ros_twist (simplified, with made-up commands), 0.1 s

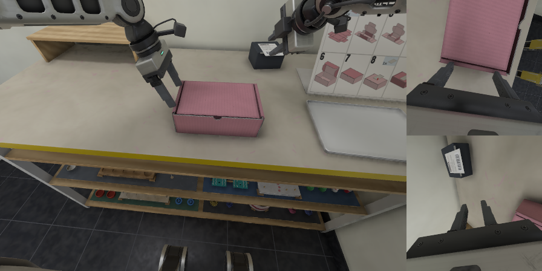R 650 -154 172, 69 20 -69, -67 -19 -72, 31. L 510 125 90, 1 -36 -93, -100 -1 0, 90. Base. Head 5 50. Camera 116 7 373, 64 6 -76, 9 -100 0

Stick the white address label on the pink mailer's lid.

right_twist: {linear: {x: 0.130, y: -0.102, z: -0.057}, angular: {x: 0.17, y: -0.70, z: -0.16}}
right_gripper: {position: 0.031}
left_twist: {linear: {x: 0.000, y: 0.000, z: 0.000}, angular: {x: 0.00, y: 0.00, z: 0.00}}
left_gripper: {position: 0.090}
cmd_vel: {linear: {x: 0.000, y: 0.000}, angular: {z: 0.00}}
head: {pan: 0.00, tilt: 0.00}
